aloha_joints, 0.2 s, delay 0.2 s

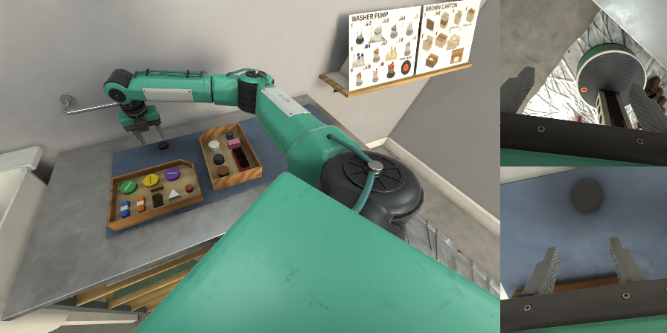R joints 82 33 -81 76 76 -91 70, 711 -235 102, 9 -5 -99, -46 -89 0, 59. L joints 101 62 -69 116 110 -115 60, 447 306 345, 0 0 -100, 0 -100 0, 110. Torso joints 575. Base. Head -50 50. Camera 91 -69 566, 42 -48 -77, -76 -64 -1
[1.765, 1.077, -1.200, 2.025, 1.923, -2.003, 1.046, 1.00, 1.425, 0.576, -1.411, 1.331, 1.335, -1.594, 1.220, 0.53, 0.575, 0.000, 0.000, 0.000, -0.870, 0.875]

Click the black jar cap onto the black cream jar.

[1.765, 1.078, -1.200, 2.025, 1.923, -2.003, 1.045, 1.00, 1.421, 0.562, -1.412, 1.207, 1.291, -1.547, 1.115, 0.53, 0.575, 0.000, 0.000, 0.000, -0.870, 0.875]
